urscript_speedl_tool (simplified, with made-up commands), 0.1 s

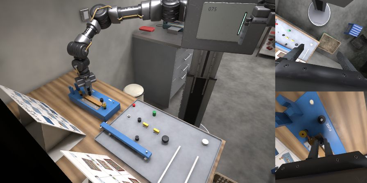R -323 629 766, 0 100 -1, 81 0 58, 18. L 457 249 586, 0 100 0, 96 0 -30, 110. Camera 714, -2 64 77, 100 2 0

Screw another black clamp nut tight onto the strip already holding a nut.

right: speedl(in_tool([0.000, 0.000, 0.000, -0.03, 0.01, 2.22]), a=5)
right: rq_move(255)
left: speedl(in_tool([0.000, 0.000, 0.000, 0.00, 0.00, 0.00]), a=5)
left: rq_move(0)
